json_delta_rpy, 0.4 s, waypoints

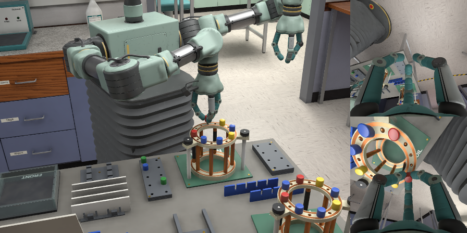R 387 56 158, 0 0 -100, -93 36 0, 11, tips 0 -14 145, 12 6 146, -12 6 146. L 361 417 270, 0 0 -100, 14 99 0, 22, tips 0 19 147, 16 -10 146, -16 -9 147. Base. Camera 1258 -588 730, -76 46 -47, 53 85 -3

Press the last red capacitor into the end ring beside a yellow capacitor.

{"right": {"position": {"x": -0.6, "y": 1.7, "z": -1.4}, "grip": 0.00, "thumb": {"thumb_x": 0.0, "thumb_y": 15.5, "thumb_z": -8.7}, "index": {"index_x": -21.9, "index_y": -11.9, "index_z": -15.0}, "middle": {"middle_x": 23.0, "middle_y": -12.9, "middle_z": -16.0}}, "left": {"position": {"x": 0.1, "y": 0.6, "z": -0.3}, "index": {"index_x": 0.1, "index_y": -0.1, "index_z": 0.0}, "middle": {"middle_x": 0.5, "middle_y": 0.4, "middle_z": 0.2}}, "base": {"forward": -0.1, "left": 0.0, "turn_left": 0.0}}
